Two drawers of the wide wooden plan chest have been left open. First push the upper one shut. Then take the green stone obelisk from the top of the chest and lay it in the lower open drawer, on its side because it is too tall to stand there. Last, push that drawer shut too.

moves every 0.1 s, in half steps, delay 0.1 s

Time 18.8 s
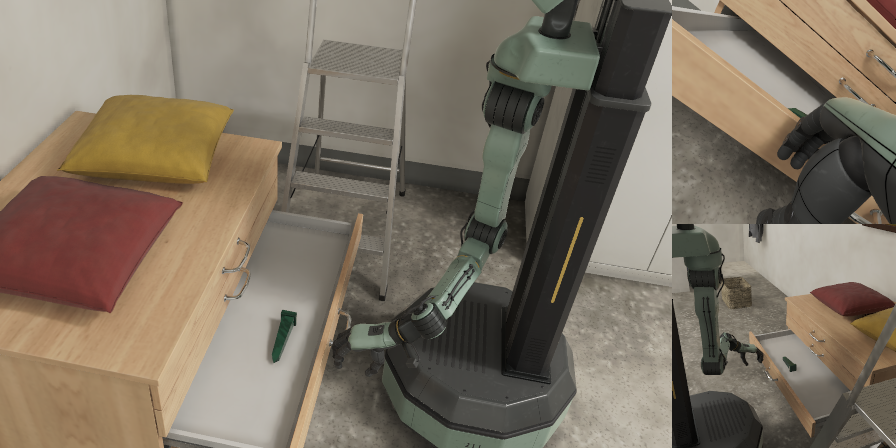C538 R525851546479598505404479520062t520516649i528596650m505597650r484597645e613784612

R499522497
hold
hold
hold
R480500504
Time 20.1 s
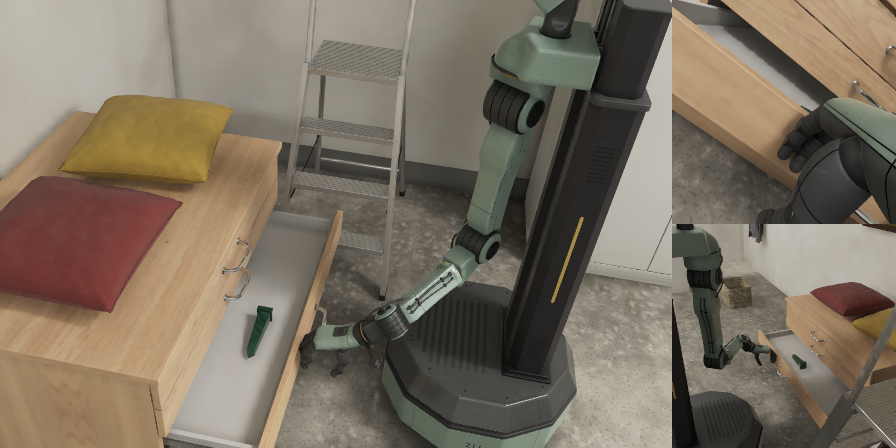C538 R500855550478597505405478520059t520515649i528596650m505591650r484597645e604784601

R389496520m500512500
R387494519m500511500
R386494521
R386494521
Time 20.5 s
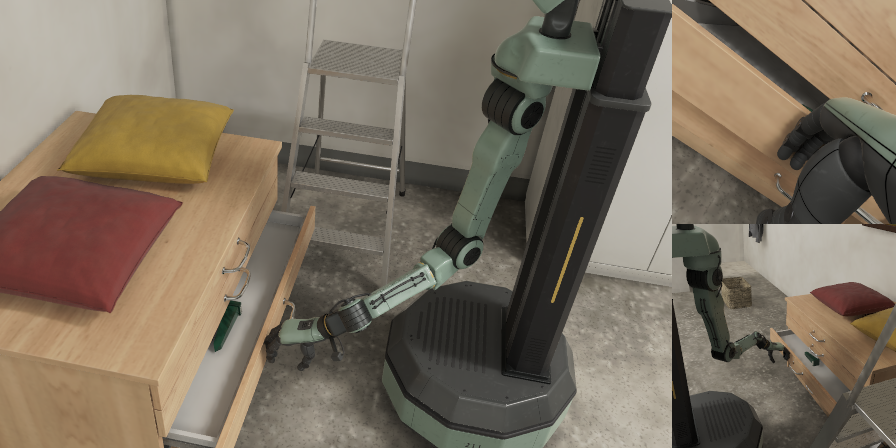C538 R477856555479598505404478520062t520515648i528596650m505596650r484597645e590782593

R391494519m500510499
R408494516
R428494512
R443492508
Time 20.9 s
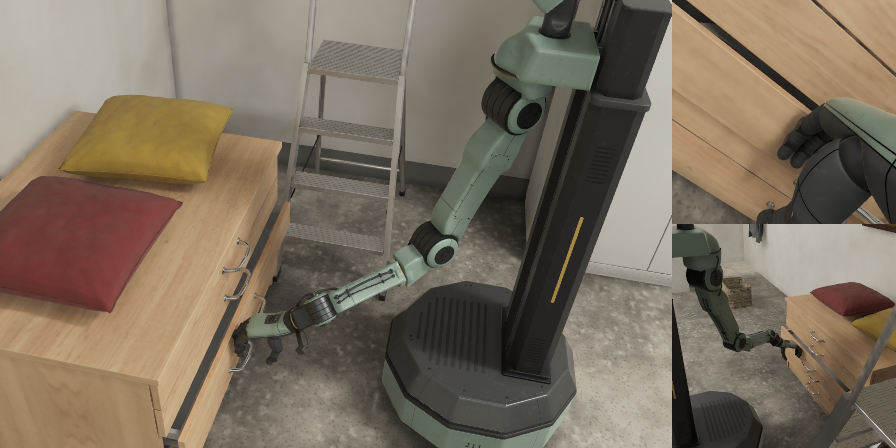C538 R456856559479598505404479520063t520515648i528596650m506598650r484597645e572776588

R450492507
R455492507m499507499
R459492507
R471492504m499508499
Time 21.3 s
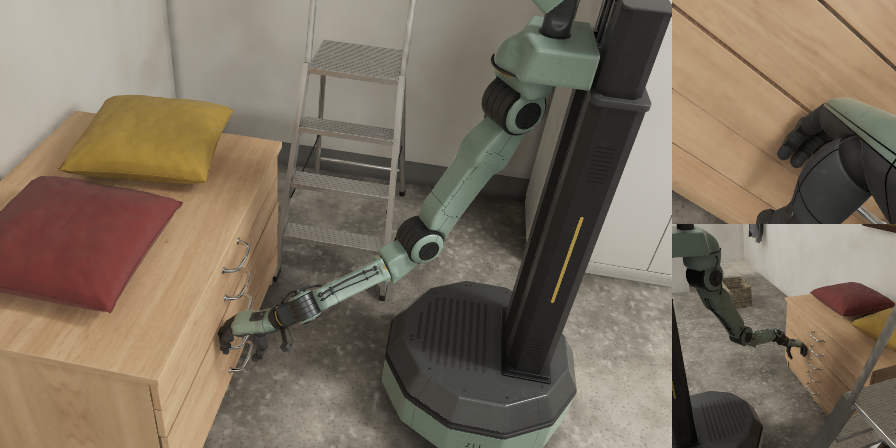C538 R448856561479598504404478520063t520515648i528596650m506598650r484597645e562771586

R475494501
Rm499514500
R477494502m499516500
Rm499517500
